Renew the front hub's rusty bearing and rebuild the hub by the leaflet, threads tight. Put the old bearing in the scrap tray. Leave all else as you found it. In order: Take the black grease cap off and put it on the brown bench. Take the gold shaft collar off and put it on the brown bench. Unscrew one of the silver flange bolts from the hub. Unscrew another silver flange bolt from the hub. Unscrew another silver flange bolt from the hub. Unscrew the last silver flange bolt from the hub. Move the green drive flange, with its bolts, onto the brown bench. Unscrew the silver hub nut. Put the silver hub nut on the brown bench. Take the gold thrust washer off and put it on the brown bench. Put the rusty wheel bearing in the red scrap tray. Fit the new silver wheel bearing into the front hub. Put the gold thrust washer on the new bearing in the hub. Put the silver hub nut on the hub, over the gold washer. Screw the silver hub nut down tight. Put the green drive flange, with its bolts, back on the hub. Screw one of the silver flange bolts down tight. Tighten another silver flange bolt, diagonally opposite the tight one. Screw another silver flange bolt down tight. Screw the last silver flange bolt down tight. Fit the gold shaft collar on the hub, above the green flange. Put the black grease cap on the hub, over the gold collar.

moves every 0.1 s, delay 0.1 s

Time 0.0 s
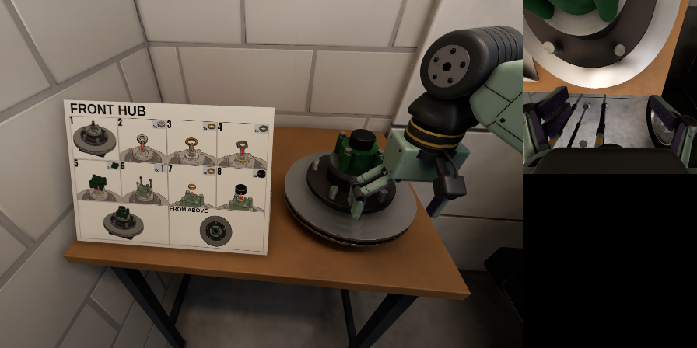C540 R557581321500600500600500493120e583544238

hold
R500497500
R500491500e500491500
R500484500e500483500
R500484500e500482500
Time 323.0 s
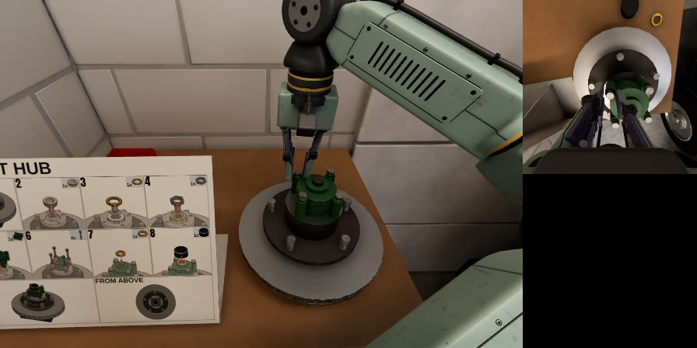C540 R518571339500600500600500494019e577545280

R500500500500444500500e500499500
R500500500501447500488e500499500
R500500500501461500500
R500500500500481500500
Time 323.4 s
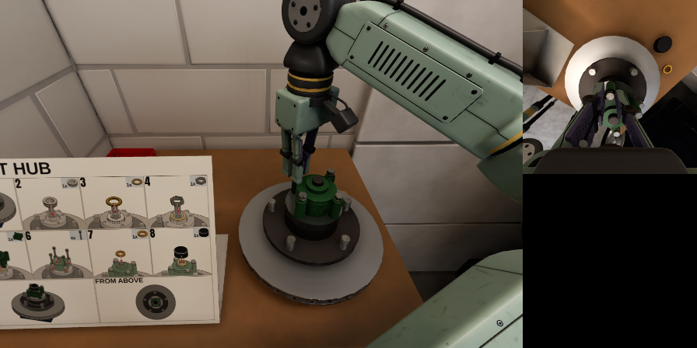C540 R518571339500600500575500566014e577545280

R499500499499513500500e498491494
R499500499500541500500
R499500499500555500500e493471478
R499500500500559500500e494480485
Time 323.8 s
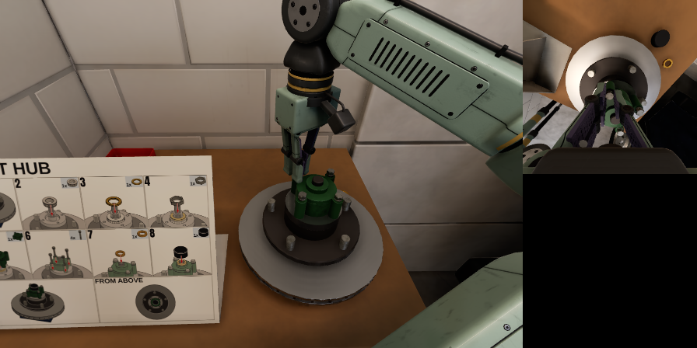C540 R518571339500600500591500542012e576541278

R499500500500558500500e497492495
R499500500500558500500e499497498
R499500500500559500500e500500500
R499500500500559501500e501502501
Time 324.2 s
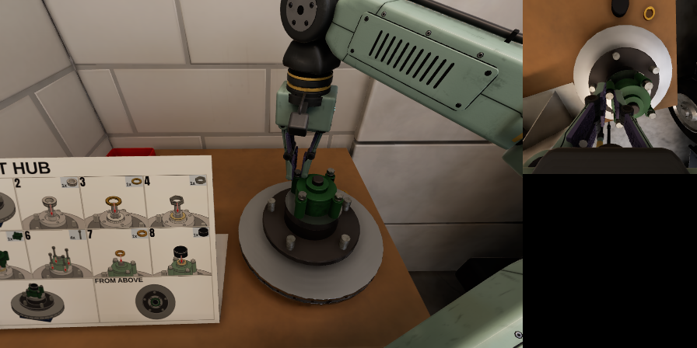C540 R518570339500600500592500460012e575536274

R499500500500558501500e501503502
R499500500500558501500e501502501
R499500500500559500500e500499499
R499500500500558500500e499497498
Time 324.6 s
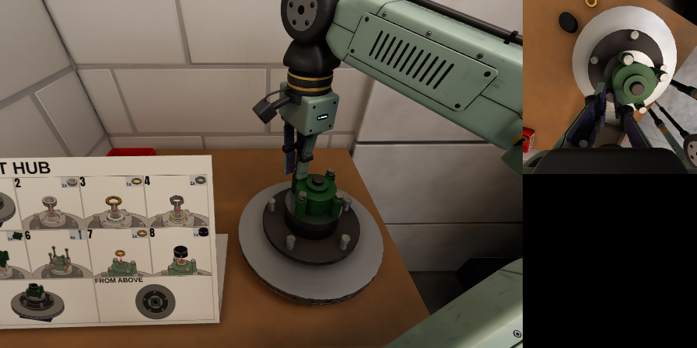C540 R518571339500600500531500405012e575536274

R499500500500557500500e499496497
R500500500500555500500e500499499
R500500500500536500500
R500500500500513500500
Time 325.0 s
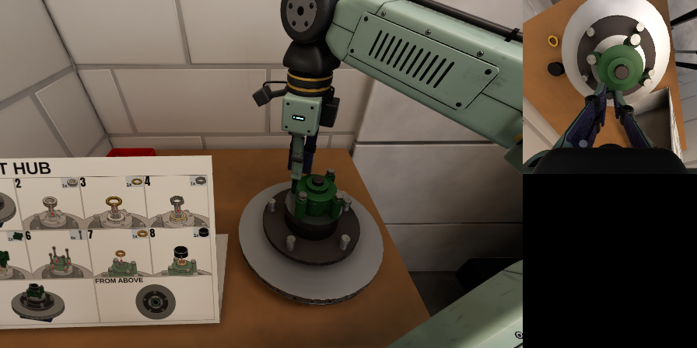C540 R518571339500600500455500411012e575535273

hold
hold
R500500500500478500510
R500500500500455500507
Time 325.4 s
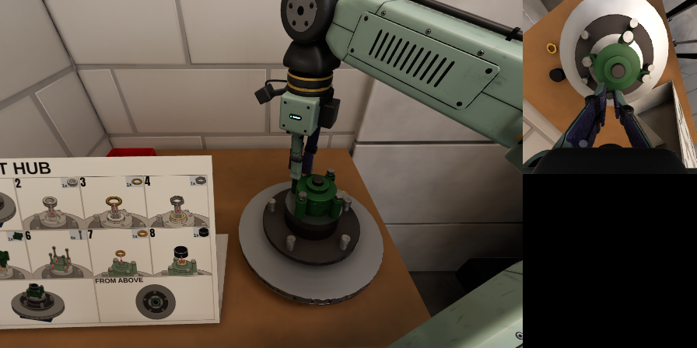C540 R518571339500600500453500412012e574535273

R500500500500444500500
R499500500500445500500e504518513
R499500500500444500500e501505503
R500500500500444500500e500500500
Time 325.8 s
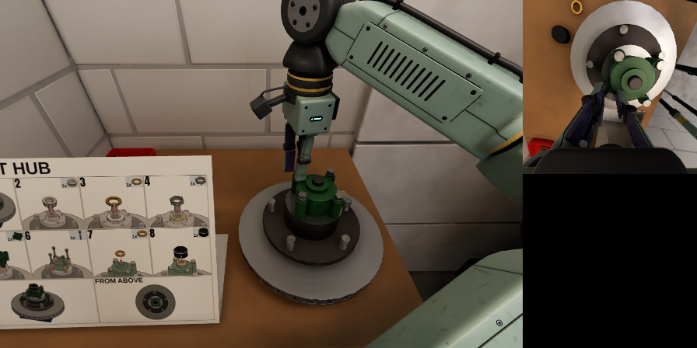C540 R517571339500600500530500405019e577545280

R500500500500445500500e500500500
R500500500500444500500e500498499
R500500500500445500500e499497498
R500500500500445500500e500502502
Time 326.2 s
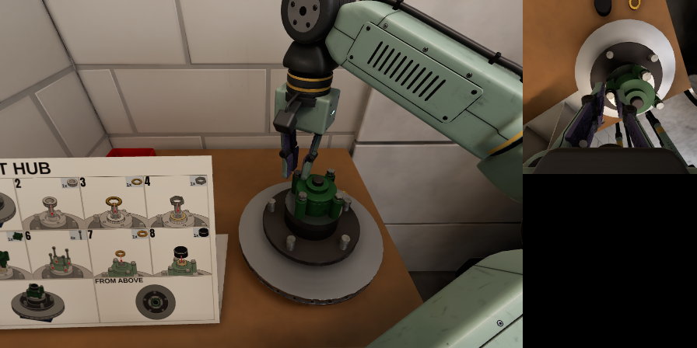C540 R517571339500600500590500456019e577544280

R500500500500444500500e500503502
R500500500500444500500e500500500
R500500500500444500500e500500500
R500500500500447500488e500499500
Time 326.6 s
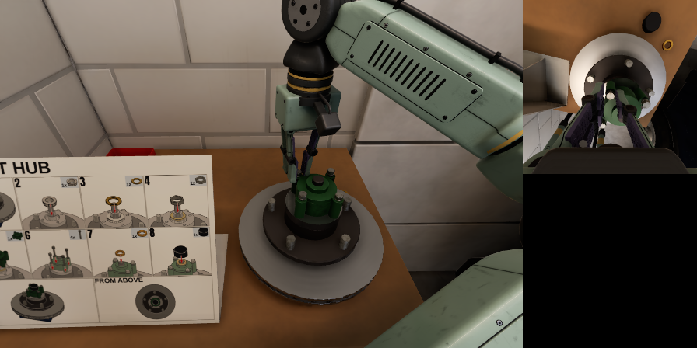C540 R517570339500600500594500534019e577545280

R500500500500461500500e500501501
R500500500500482500500e499496497
R500500500500513500500
R500500500500541500500e495474481
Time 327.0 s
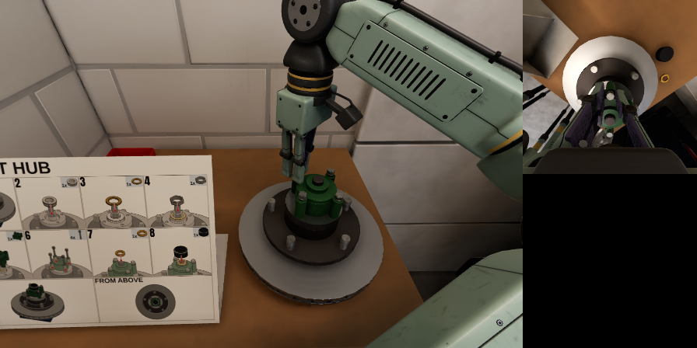C540 R517570339500600500571501571019e577544280

R500500500500555500500e494475481
R500500500500557500500e497489491
R499500499500557500500e500500499
R499500499500557500500e500499499
